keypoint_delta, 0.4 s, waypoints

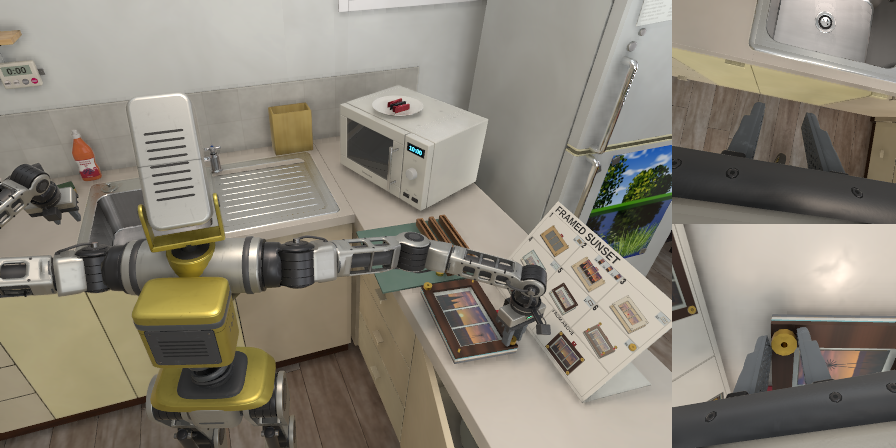R 451 958 761, 0 100 0, -91 0 -42, 28. L -744 722 990, -14 87 47, 96 0 28, 40. Base. Camera 1007, -1 60 80, 100 1 0

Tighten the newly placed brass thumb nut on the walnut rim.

R500500500483500506516500493 L500500500 B500500500
